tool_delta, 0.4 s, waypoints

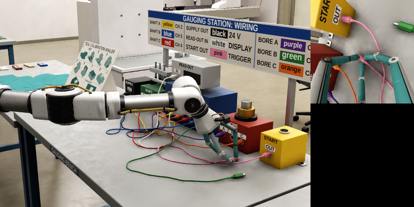R 246 583 1344, 53 83 18, -78 56 -26, 13, tips 0 -15 199, 11 4 199, -11 4 199. Base. Camera 1447, 0 28 96, 100 1 0

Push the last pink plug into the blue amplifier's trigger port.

R500480470500500500487t500513496i483493493m518492493
